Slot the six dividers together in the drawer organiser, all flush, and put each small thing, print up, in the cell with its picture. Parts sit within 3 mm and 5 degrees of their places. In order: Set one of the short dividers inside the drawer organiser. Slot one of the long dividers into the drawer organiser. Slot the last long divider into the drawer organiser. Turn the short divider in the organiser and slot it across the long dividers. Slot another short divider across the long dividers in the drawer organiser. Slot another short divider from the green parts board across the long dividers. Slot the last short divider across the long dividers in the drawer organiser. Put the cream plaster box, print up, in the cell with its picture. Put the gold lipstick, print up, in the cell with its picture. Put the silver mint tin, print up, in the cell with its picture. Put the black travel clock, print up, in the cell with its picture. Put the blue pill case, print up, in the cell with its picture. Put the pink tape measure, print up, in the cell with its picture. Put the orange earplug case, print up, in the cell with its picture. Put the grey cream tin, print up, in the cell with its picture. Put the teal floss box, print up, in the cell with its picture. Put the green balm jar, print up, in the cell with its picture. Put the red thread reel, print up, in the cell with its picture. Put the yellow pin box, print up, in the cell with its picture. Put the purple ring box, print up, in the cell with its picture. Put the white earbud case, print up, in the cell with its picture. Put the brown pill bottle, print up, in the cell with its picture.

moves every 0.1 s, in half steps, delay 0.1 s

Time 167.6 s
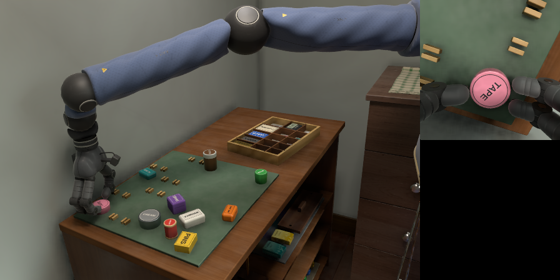C524 R415644472500600500474500403047t500464658i515534660m485534660e523536491

R508498501
hold
hold
hold
Rt500504500i500495500m500495500
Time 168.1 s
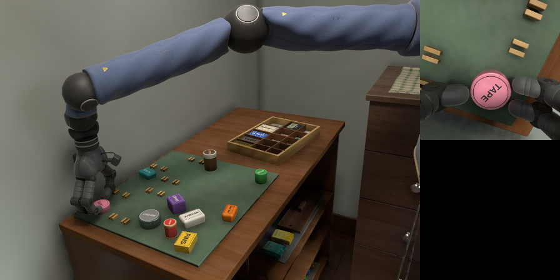C524 R415644472500600500474500403047t500464658i515534660m485534660e524535492

R504496501
Ri500495500m500495500
Rt500506500i500495500m500495500
Rt500501500i500499500m500499500
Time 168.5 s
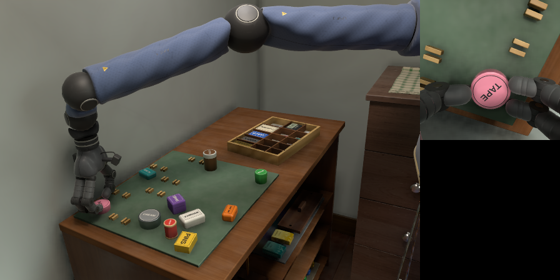C524 R415644472500600500474500403040t500467659i515530661m485530661e524535493

Rt500503499i500498499m500498499
Rt500505498i500497498m500496498
Ri500496498
Rt500506498
Ri500495498m500495498
R504496499
R504488499
R506472501
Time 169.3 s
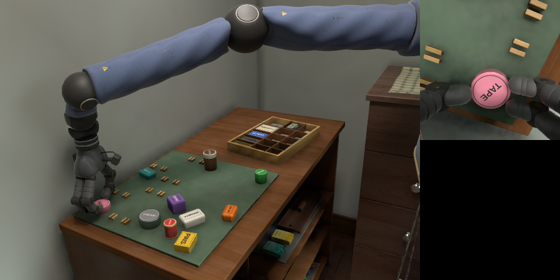C524 R415644472500600500474500403040t500467659i515530660m485530661e524535492

R511444505500502500500
R522426513500504500500
R538426525500508500500
R554442539500514500500e521432594
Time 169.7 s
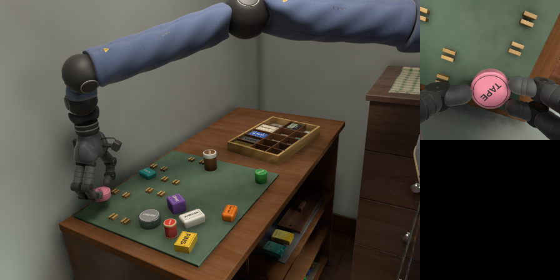C524 R418632474499600500472500404040t500467659i515530660m485530661e525527497

R570466549498518500500e528434609
R583486557498520498500e535448620
R594496563498524498500e542460627
R598498567496526499500e547472629
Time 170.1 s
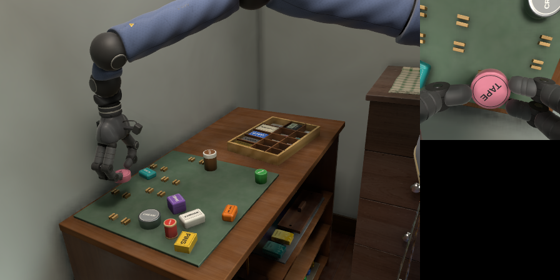C524 R433626484499600500459500409040t500467659i515530660m485530661e532512522

R607498574498528498500e557472629
R615500581498528498500e565478630
R621500584498530498500e573488633
R626498587498532498500e582498636
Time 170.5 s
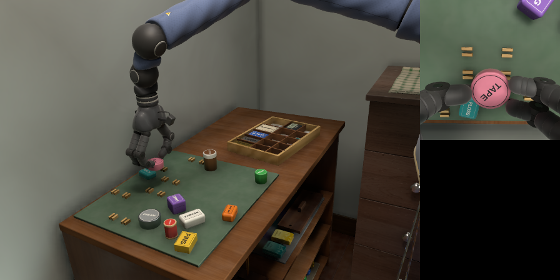C524 R456626500498600499442498419040t500467659i515530660m485530661e545504550

R626498587498532498500e589502629
R626500589498532498500e596504624
R628500589498534500500e601508617
R628498589498534500500e609508610
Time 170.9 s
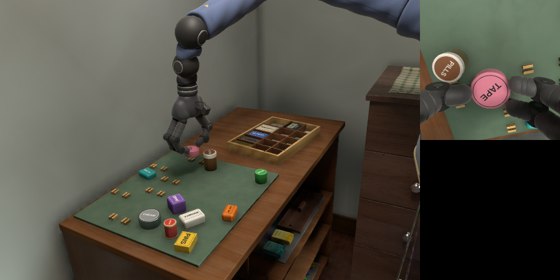C524 R482626519496600498425495435040t500467659i515530660m485530661e564503578

R628500587498532498500e614512603
R626500587500532498500e616514593
R626498587500532498500e624516587
R628498589500532498500e633520584
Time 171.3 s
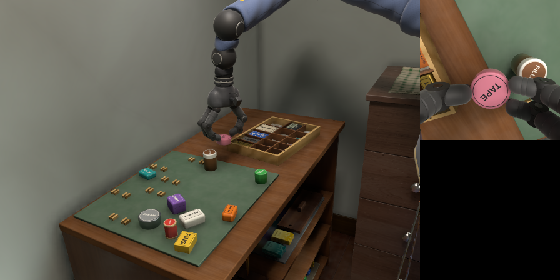C524 R509626537494600498411494455040t500467659i515530660m485530661e590504601

R626498587500532500500e638522575
R621498584500532500500e641524567
R619500584500532500500e644532558
R617498582500530498500e645538550
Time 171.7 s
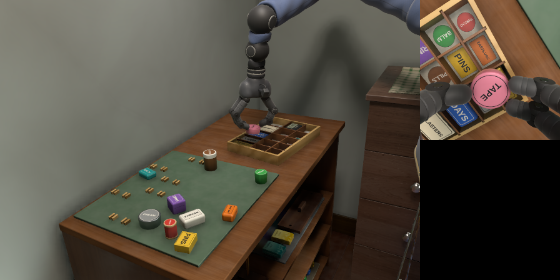C524 R535626556492600498403492477040t500467659i515530660m485530661e620508617

R607500574500528498500e637538539
R596500565502524500500e625538529
R578508552502520500500e602538520
R556524537502514498500
